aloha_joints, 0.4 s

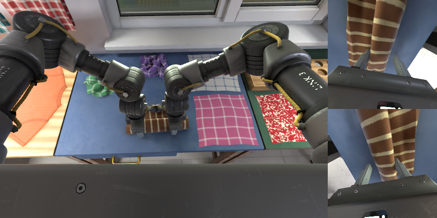R joints 77 3 -115 101 -66 -18 93, 390 -41 806, 1 0 -100, 100 7 1, 64. L joints 81 9 -123 110 -60 -19 102, 379 101 807, 0 0 -100, -100 -7 0, 64. Torso joints 798. Base. Head 0 62. Camera 115 0 1474, 47 0 -88, 0 -100 0
[1.418, 0.161, -2.146, 1.916, -1.044, -0.338, 1.778, 0.58, 1.347, 0.049, -2.014, 1.761, -1.160, -0.311, 1.630, 0.58, 0.798, 0.000, 0.000, 0.000, -0.001, 1.081]

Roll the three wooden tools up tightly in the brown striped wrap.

[1.444, 0.161, -2.153, 1.930, -1.032, -0.323, 1.786, 0.60, 1.362, 0.056, -2.003, 1.776, -1.167, -0.300, 1.637, 0.60, 0.797, 0.000, 0.000, 0.000, -0.004, 1.082]
